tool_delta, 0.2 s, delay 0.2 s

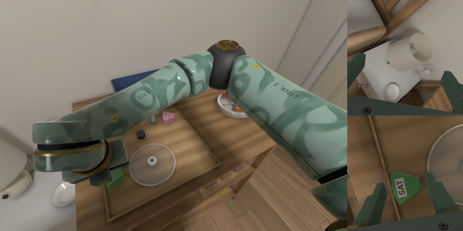R -163 361 185, -12 95 30, 92 -1 40, 56. L -527 56 -41, -55 66 51, 29 -42 86, 110. Base. Head -25 43. Camera 1222, 0 68 73, 100 0 0

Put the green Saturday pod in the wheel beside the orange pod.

R494499513502501501500 L500500500 B500500500
